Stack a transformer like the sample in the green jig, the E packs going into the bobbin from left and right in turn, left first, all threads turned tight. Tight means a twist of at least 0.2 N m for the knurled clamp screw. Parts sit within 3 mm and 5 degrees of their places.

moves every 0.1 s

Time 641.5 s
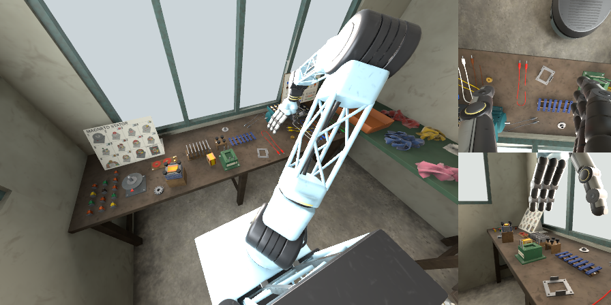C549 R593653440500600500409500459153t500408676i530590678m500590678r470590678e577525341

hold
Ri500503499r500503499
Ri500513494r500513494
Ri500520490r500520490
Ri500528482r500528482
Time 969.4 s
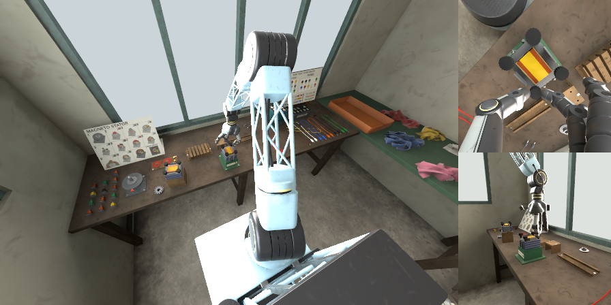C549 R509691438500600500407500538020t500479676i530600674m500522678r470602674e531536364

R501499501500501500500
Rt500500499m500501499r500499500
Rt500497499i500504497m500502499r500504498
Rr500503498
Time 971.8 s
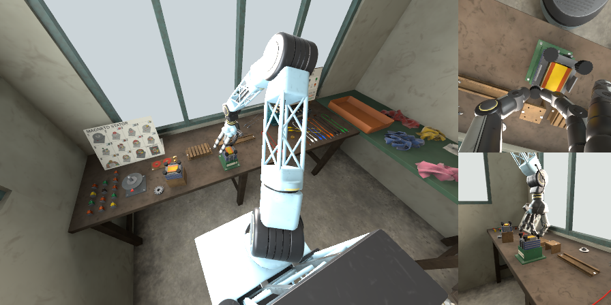C549 R509691438500600501422501438018t500479675i530615665m500521678r470618662e546538366

R500499500500512500500i500495504r500492506
R500499500500523500500i500496503r500492505
R500499501500528500500i500494504m500464482r500492505
R500499501500529500500i500497502m500463482r500492505
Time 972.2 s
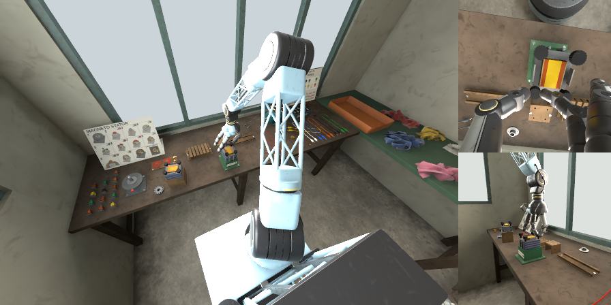C549 R509691438500600500408501461018t500480675i530609669m500520678r470609669e542537366

R500500501500530500500r500492505
R501500501500530500500i500499501r500492505
R501500501500530500500m500464482r500491504
R501500501500529500500
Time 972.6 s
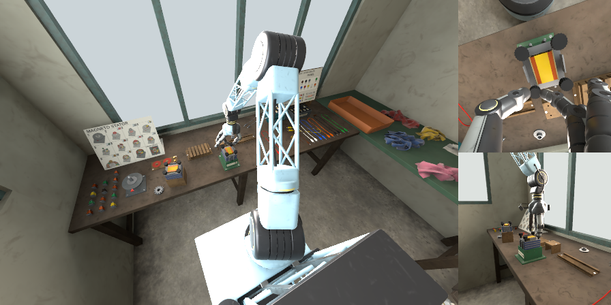C549 R509691438500600500400500502017t500480675i530607671m500520678r470600674e537536365

R501500501501522500500i500501499r500495502
R501500501501515500500
R501500501500511500500
R501500501500511500500i500497501
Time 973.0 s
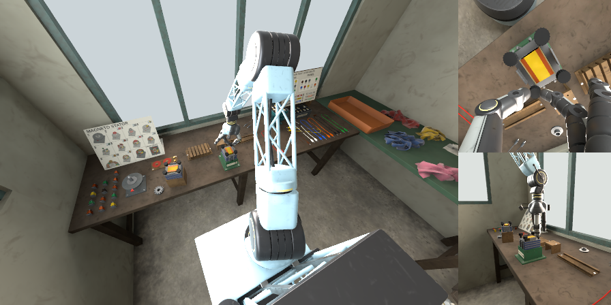C549 R509691438500600500403500526017t500480675i530607670m500520678r470595676e533536364

R501500501500511500500
R500500500500496500500i500495503
Ri500494503
hold
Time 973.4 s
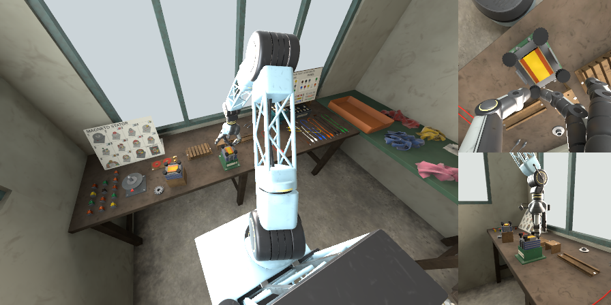C549 R509691438500600500403500526017t500480675i530602673m500520678r470595676e533536364

hold
Ri500496502
Rt500511496i500499500m500481493
Rt500499500i500501499m500499500
Rm500501500
Ri500502499
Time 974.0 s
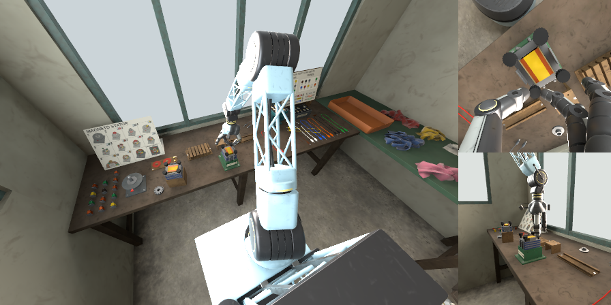C549 R509691438500600500404500526021t500478675i530599674m500522678r470595676e533536364

Rt500499500
Rm500500499
Rt500497500m500502500
hold
R500500500500491500500
R501501500500474500500i500507496r500509496
R501501500499462501500t500499500i500516491r500519490
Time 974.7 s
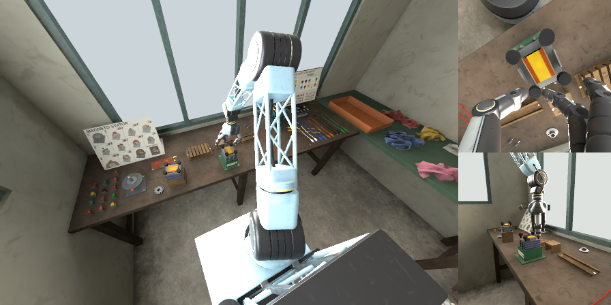C549 R509691438501600500400500510026t500475675i530600674m500524678r470596675e536536365

R501500500499458501500i500519488r500520488
R500500500500458500500t500499501i500515490r500516489
R500500500500458500500i500509493r500512491
R500500500500467500500t500502501i500507493m500496500r500510492
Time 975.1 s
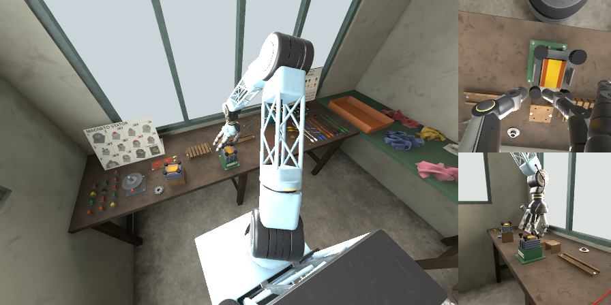C549 R509692438500600500413500450027t500474676i530620661m500524678r470618663e545538367

R501500501500484500500t500505500m500495500r500507494
R499500500500496500500t500506500m500494500
R499500500t500506500m500500499
Rt500504499m500493498
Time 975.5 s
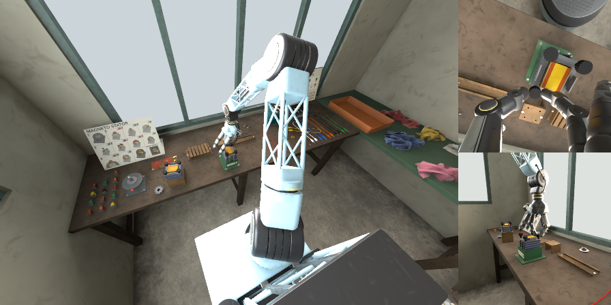C549 R509692438500600500422500438021t500478676i530619662m500522679r470624657e547539367

Rt500512495i500502498m500479492r500495504
Rt500520491i500498501m500466485r500493506
Rt500523489i500495504m500463481r500492506
Rt500523489i500494504r500492506
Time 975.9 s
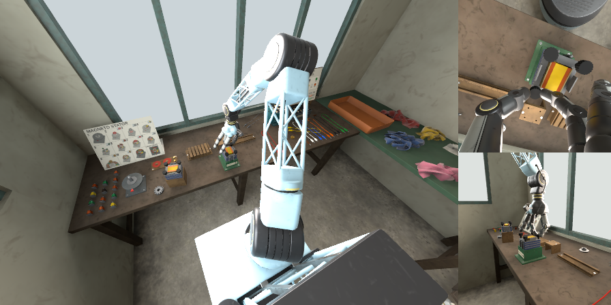C549 R509692438500600500422500438018t500479676i530614666m500520678r470619662e547539367

R500499500500503500500i500496503m500464482r500492506
R500499500500507500500i500498501r500492505
R500499499500510500500r500492505
R500499499501511500500i500501499r500492505
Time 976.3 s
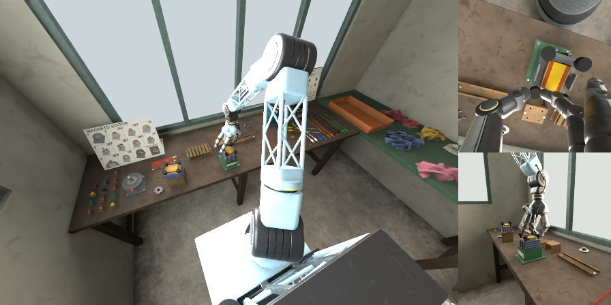C549 R509692438500600500417500444018t500480675i530606672m500520678r470609668e546539367

R500499500501512500500r500492504
R500499500500512500500r500493504
R500499500500510500500r500493504
hold
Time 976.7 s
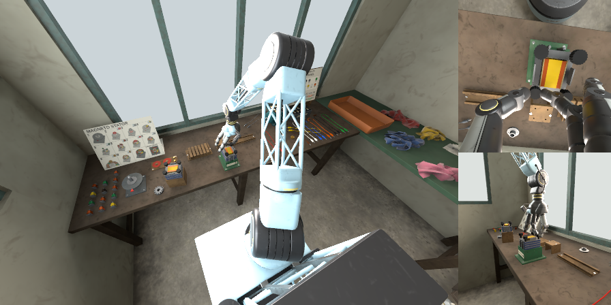C549 R509692438500600500410500457018t500480675i530604673m500520678r470601672e544538366

Ri500504497r500495503
hold
hold
R500499500500505500500
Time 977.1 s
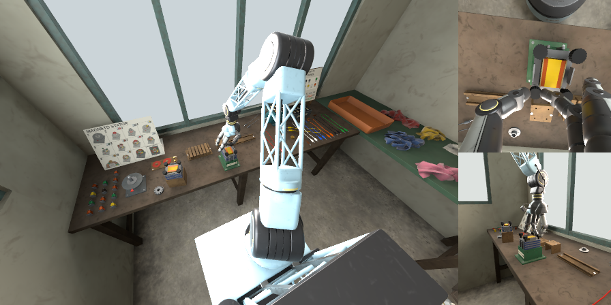C549 R509692438500600500409500458018t500480675i530602674m500520678r470596676e543538366

R500499500500510500500
R500499500500512500500
R500499500500512500500
R500499500500512500500
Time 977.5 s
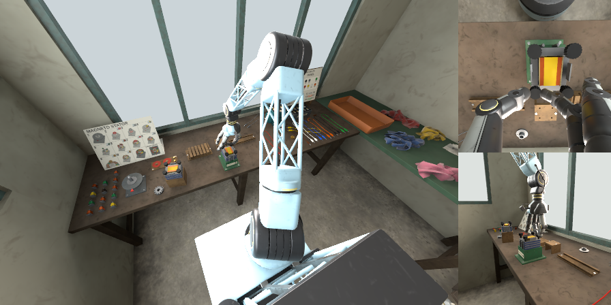C549 R509692438500600500405500470018t500480675i530602674m500521678r470596676e542537366

R500499500500512500500
R500499500500508500500
hold
hold
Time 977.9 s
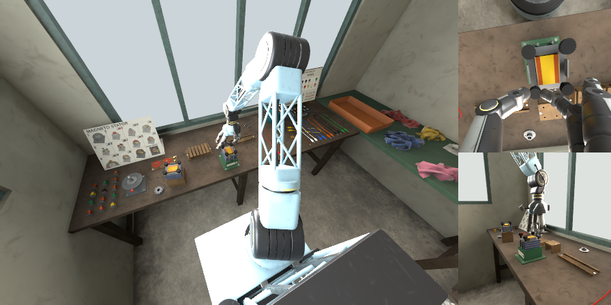C549 R509692438499600500402499482018t500480675i530602674m500521678r470596676e540537366

R500499500500505500500
R500499500500510500500
R500499500500512500500
R500499500500512499500
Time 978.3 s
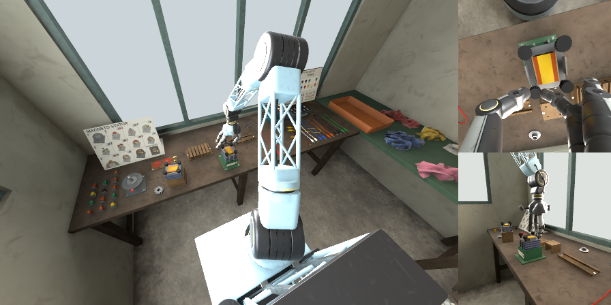C549 R509692438499600500400499492018t500480675i530602674m500520678r470596676e539537365

R500499500500512499500
R500499500501512500500
R500499500501508500500
hold
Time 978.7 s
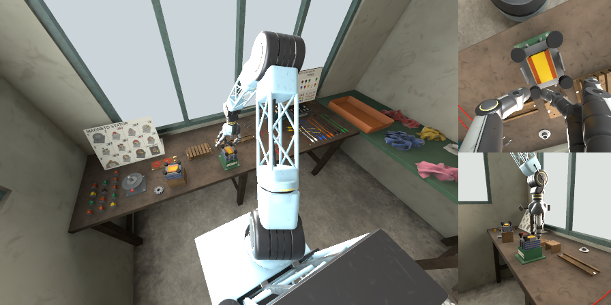C549 R509692438500600500400500505018t500480675i530602674m500521678r470596676e537536365

hold
R500498500500506500500
R500499500500510500500
R500499500500512500500
